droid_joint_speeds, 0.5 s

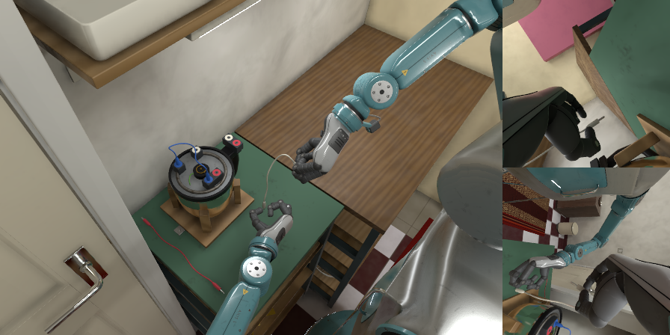R joints 147 33 -133 127 -18 6 74, 422 -5 301, 62 36 -70, -50 87 0, 0, tips 18 36 106, 19 53 108, 7 45 62. L joints 58 46 -87 116 -37 -9 11, 473 15 114, 88 -42 -24, 43 90 -1, 12, tips 18 -28 106, 17 -66 108, 7 -44 74. Torso joints 292. Base. Camera 180 386 911, 40 -44 -80, -73 -68 0

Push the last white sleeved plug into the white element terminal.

[0.00, 0.00, 0.00, 0.00, 0.00, 0.00, 0.00, 1.00, 0.000, 0.000, 0.000, 0.000, 0.000, 0.000, 0.000, 0.000, 0.000, 0.01, -0.06, 0.02, -0.09, 0.01, 0.03, 0.00, 0.97, 0.000, -0.005, 0.002, 0.003, 0.012, 0.002, -0.002, 0.000, 0.004, 0.000, 0.000, 0.000, 0.000]
